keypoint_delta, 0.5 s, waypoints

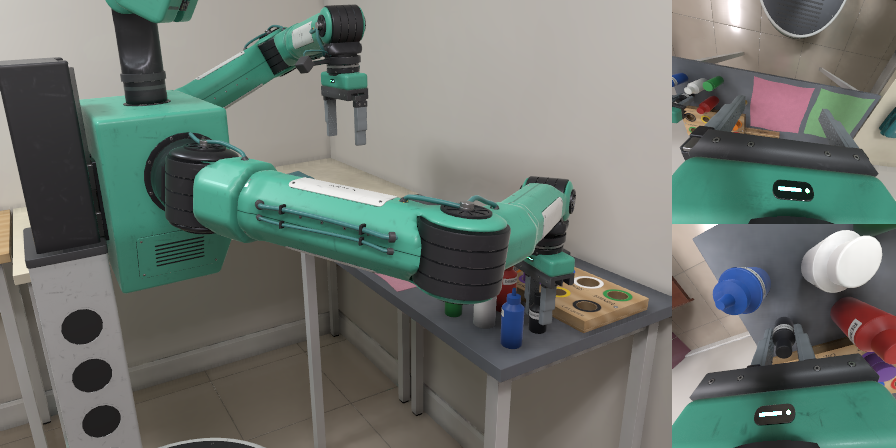R 333 511 940, 0 100 0, -30 0 95, 29. L 9 229 1190, 0 100 0, -46 0 89, 110. Base. Camera 546, -1 33 94, 100 5 0

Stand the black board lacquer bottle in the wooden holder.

R560459523497499508503500489 L500500500500500500500500500 B500500500
